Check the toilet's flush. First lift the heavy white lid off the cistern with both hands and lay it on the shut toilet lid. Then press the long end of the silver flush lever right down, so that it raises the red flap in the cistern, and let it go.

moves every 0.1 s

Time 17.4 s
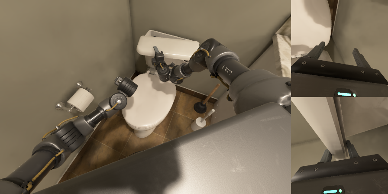C558 R516641433477500597500600500043e565585352 L466658375476572565423445533090e426622283

R501494486502497500500e508505498 L502489515511516510500
R501494486502498500500e507504498 L503490515511516510500
R501494486502498500500e506503498 L504489514511516510500
R501494486502498500500e506503498 L504488513511516510500
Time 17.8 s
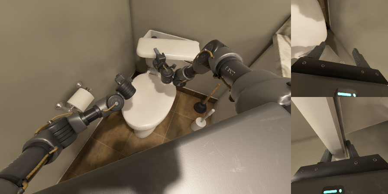C558 R516641429471500596500600500043e569586351 L467655382482559579439431538087e419618287

R501494486502498500500e506503498 L505488511511516510500
R501494487502498500500e505503498 L505488510510516510497
R501494487502498500500e505503498 L506488510510516510500
R501494487502498500500e506503498 L506488509511516511500
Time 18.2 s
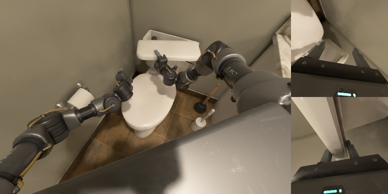C558 R516641424466500594500600500043e572587351 L469651387493546589458418539086e414612290

R501494486502498500500e506504498 L506489508511516510500
R501494486502498500500e506503498 L507488508511516510500
R501494486502498500500e507504497 L507488507510516510500
R501494486502498500500e509505496 L508488505510516511500
